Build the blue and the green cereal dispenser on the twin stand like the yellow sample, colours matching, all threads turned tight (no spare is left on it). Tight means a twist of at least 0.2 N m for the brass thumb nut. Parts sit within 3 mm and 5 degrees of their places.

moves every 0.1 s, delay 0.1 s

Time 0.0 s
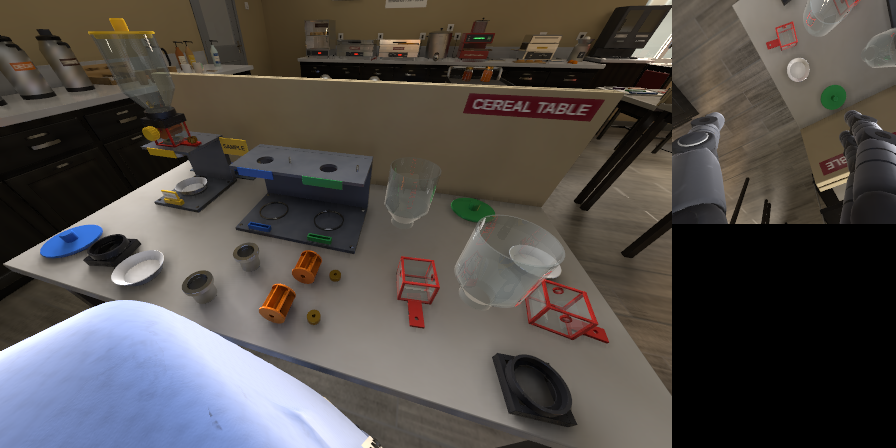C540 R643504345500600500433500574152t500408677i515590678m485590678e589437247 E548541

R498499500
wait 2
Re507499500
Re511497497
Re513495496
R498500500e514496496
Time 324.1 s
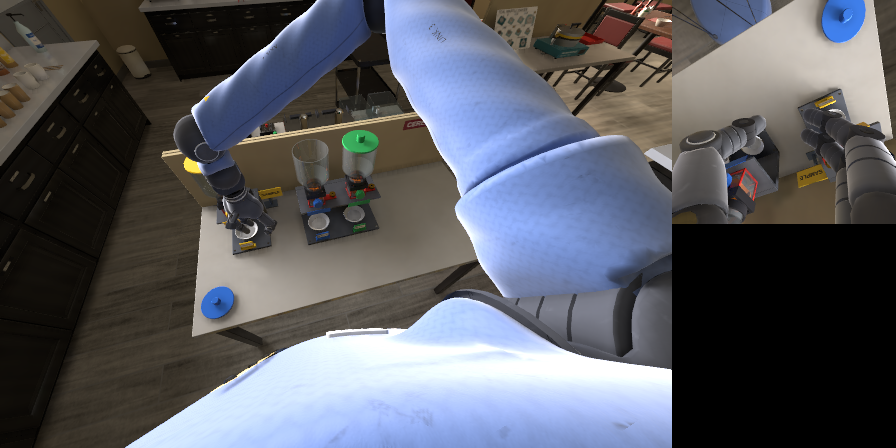C555 R431664354501600505403500525048t500464676i515535678m485535678e518528388 E485556

R466535471499500501500e461532491
R465534471499500501500
R466533471499500500500
R466534470498501500500
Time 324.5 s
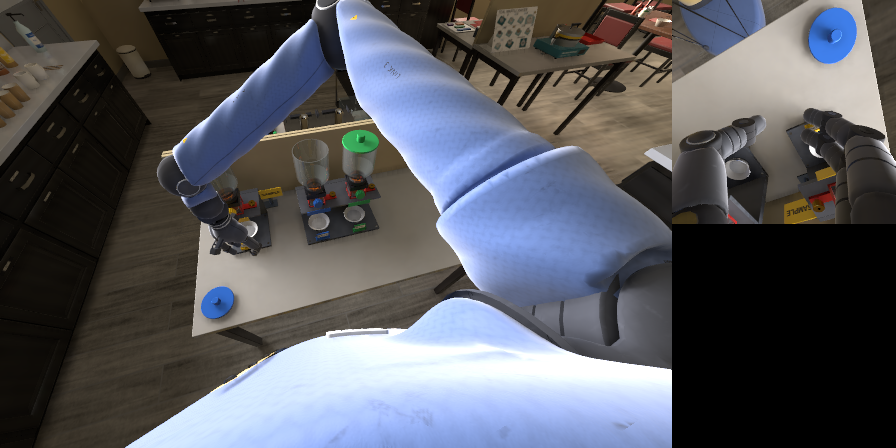C555 R417680343501600503403500525048t500464676i515535678m485535678e500541384 E485556

R465534470
R464533471
R464533470500500501500e464529478
R465533471e463527475
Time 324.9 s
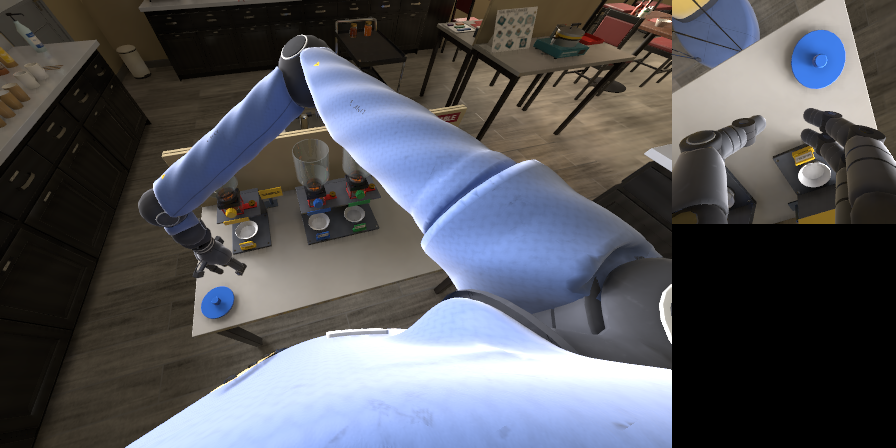C555 R400696329501600501404501526048t500464676i515535678m485535678e479559373 E485556

R466533471e466529474
R468533473e470532474
R472533476e476532476
R481528483e488532484
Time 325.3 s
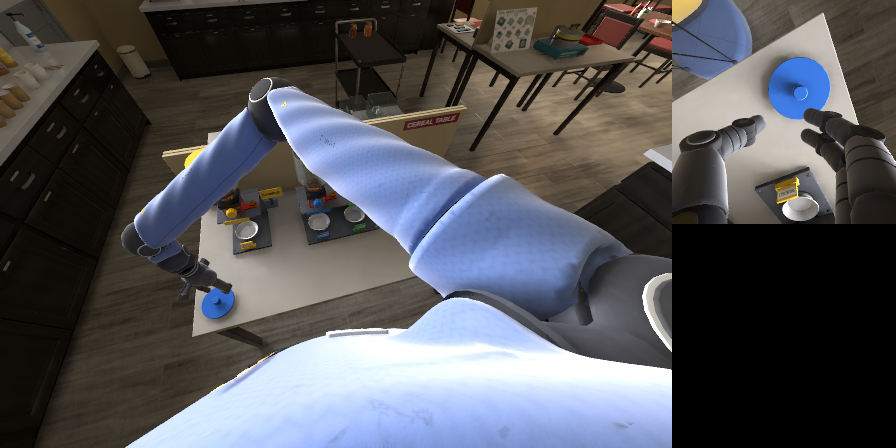C555 R387712318501600500404501526048t500464676i515535678m485535678e465573362 E485556

R490520490e499532492
R496510496e504521498
R500502499500500501500
hold
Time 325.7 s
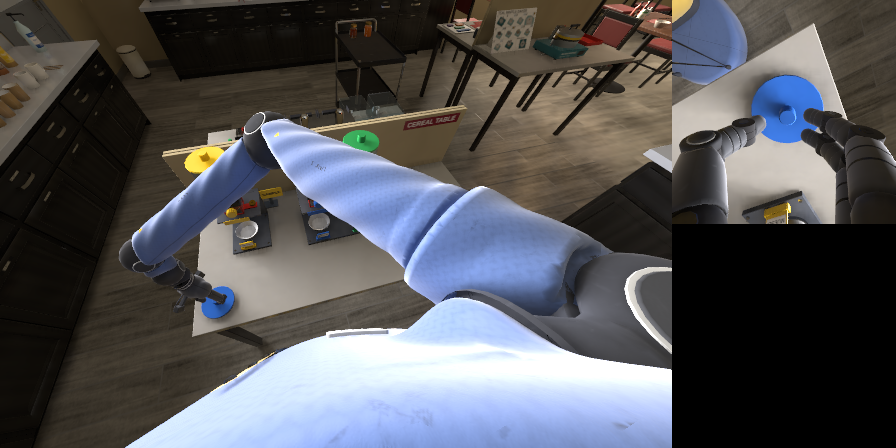C555 R382719314501600500404501526048t500464676i515535678m485535678e464581359 E485556

hold
hold
hold
R501499500
R502500500
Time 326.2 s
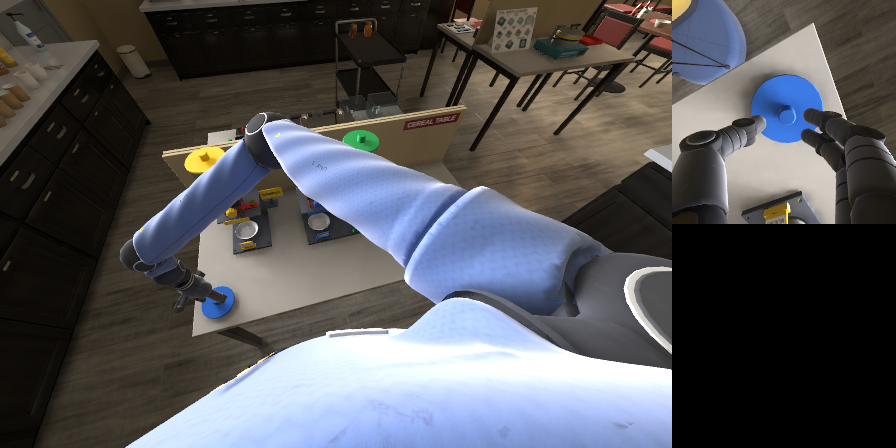C555 R382719314500600500404500526048t500464676i515535678m485535678e465581360 E485556

hold
hold
hold
R499507500t500508500i500492500m500491500e506515500
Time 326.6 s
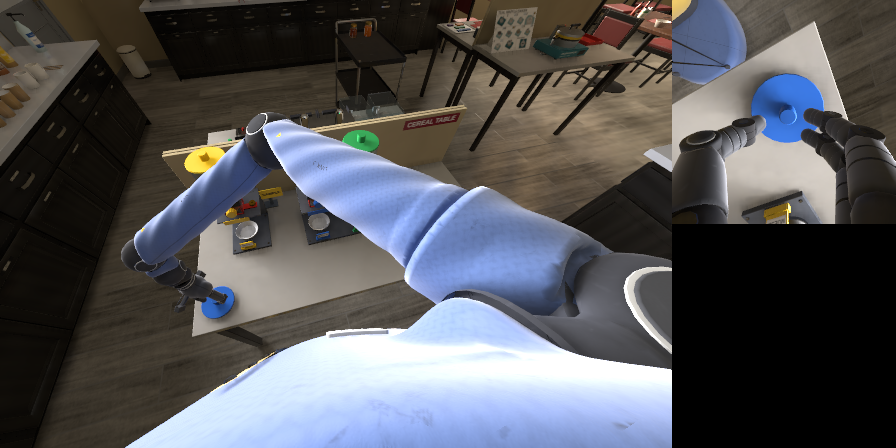C555 R382719314500600500404500526048t500464676i515535678m485535678e465581360 E485556

R498515500t500511500i500488500m500487500e509530498
R499519500t500511500i500488500m500487500e511535497
R500515500500499501500t500511500i500488500m500487499e511531498
R501509500t500511501i500488500m500493500e506520498
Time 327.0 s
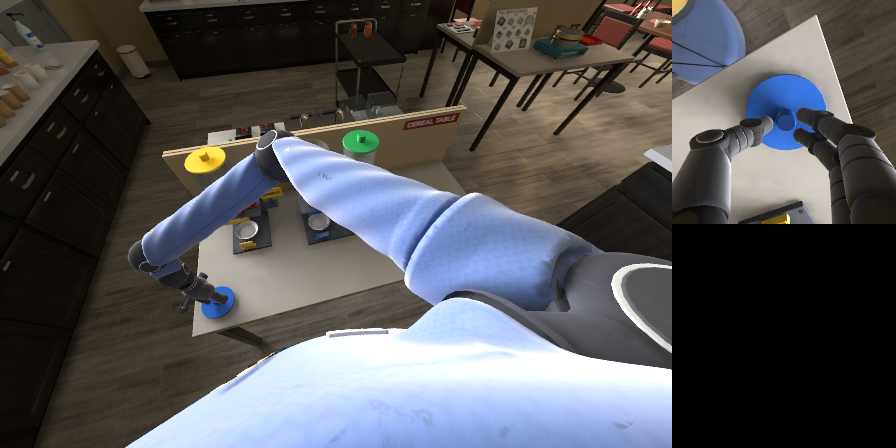C555 R382726315500600500403500526026t500475676i515524678m485523679e467591359 E485556

Rt500504500i500495500m500494500
Rt500503498i500497498m500497499
Rt500511494i500491495m500491496
Rt500519491i500485493m500486494
